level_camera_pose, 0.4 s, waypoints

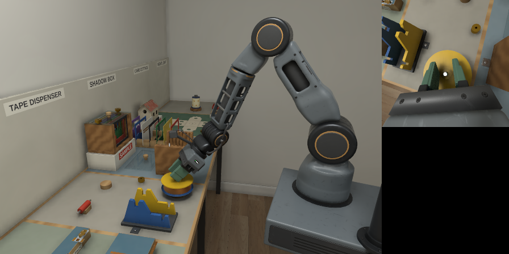R -53 433 769, -70 70 -14, -20 0 98, 31. Base. Camera 1361, 0 33 94, 100 0 0
R487608442430570486480500598031 B500500500

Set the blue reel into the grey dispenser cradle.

R488604442426565484469487594046
